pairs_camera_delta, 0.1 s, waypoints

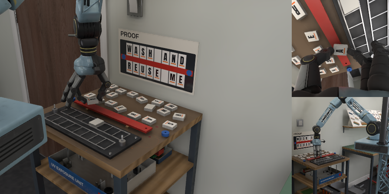R -214 1 1144, -1 92 40, -91 16 -38, 38, tips 0 -31 175, 30 99 174, 0 30 177, -30 104 172. Base. Camera 524, 2 -92 -40

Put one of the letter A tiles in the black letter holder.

position x=-29 y=+8 z=-22 rotation rx=-0.3 ry=-11.6 rz=-4.6 grip=-15 thumb thumb_x=+0 thumb_y=+14 thumb_z=-4 index index_x=+0 index_y=-1 index_z=+0 middle middle_x=+0 middle_y=-21 middle_z=-6 ring ring_x=+0 ring_y=-2 ring_z=+1 | base forward=+0 left=+0 turn_left=+0.0
